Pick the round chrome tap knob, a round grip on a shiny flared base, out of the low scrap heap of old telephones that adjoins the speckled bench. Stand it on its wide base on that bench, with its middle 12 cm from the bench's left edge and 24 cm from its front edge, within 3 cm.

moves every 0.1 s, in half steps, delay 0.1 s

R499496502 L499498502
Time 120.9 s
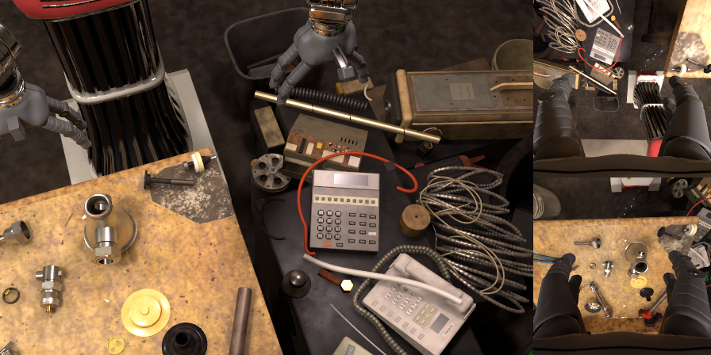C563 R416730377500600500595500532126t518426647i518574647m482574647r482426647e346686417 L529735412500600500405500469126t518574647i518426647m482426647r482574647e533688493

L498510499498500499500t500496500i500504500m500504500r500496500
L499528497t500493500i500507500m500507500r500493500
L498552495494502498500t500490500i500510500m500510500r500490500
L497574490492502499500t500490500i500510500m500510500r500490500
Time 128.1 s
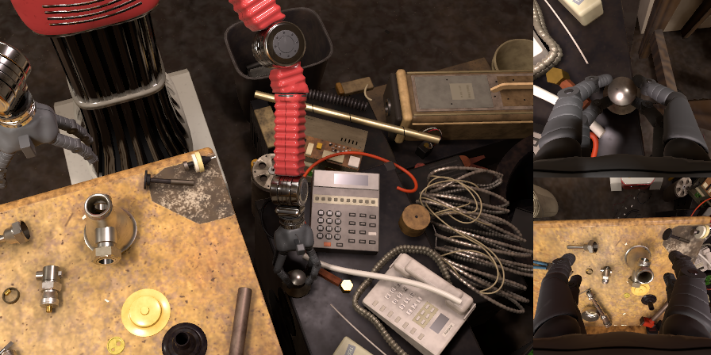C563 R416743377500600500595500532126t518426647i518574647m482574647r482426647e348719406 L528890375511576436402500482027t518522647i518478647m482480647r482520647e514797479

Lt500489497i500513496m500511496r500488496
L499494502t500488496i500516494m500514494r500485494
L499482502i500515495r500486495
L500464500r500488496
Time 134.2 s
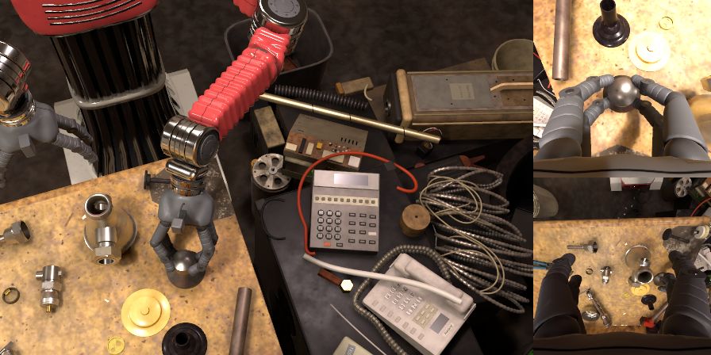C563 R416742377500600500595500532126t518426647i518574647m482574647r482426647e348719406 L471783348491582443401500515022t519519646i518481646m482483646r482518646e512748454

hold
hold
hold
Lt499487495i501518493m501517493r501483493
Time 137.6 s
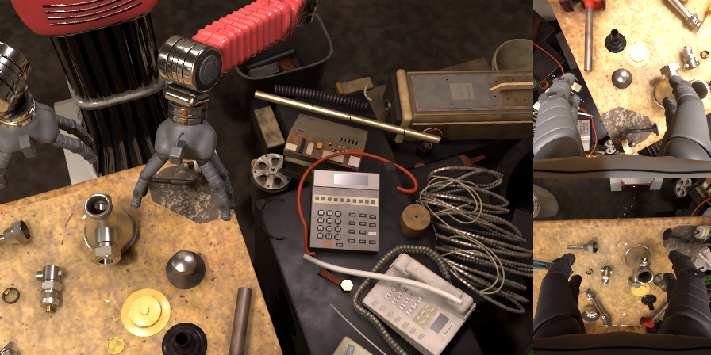C563 R416743377500600500595500532126t518426647i518574647m482574647r482426647e348719406 L473750362491582443401500515126t519574647i518426647m482425647r482574647e519732460

hold
hold
hold
hold
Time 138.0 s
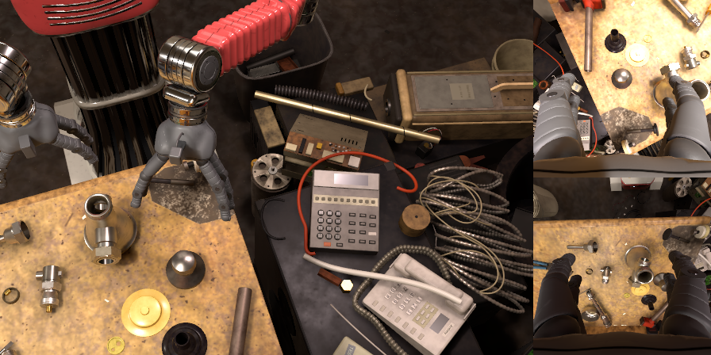C563 R416743377500600500595500532126t518426647i518574647m482574647r482426647e348719406 L473750362491582443401500515126t519574646i518426647m482425647r482574647e519732460

hold
hold
hold
hold
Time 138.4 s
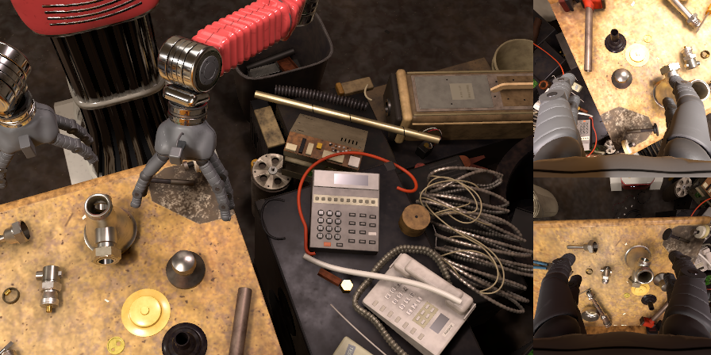C563 R416743377500600500595500532126t518426647i518574647m482574647r482426647e348719406 L473750362491582443401500515126t519574646i518426647m482425647r482574647e519732460

done
